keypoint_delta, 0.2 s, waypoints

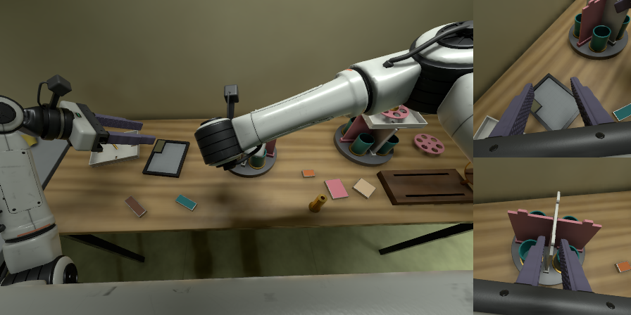R 26 409 363, 20 71 67, 96 0 -28, 25. L -258 395 367, 53 69 50, 69 0 -73, 62. Base. Camera 562, 0 81 58, 100 0 0

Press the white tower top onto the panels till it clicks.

R512460490484502498486502506 L461519503478502526503501489 B500500500
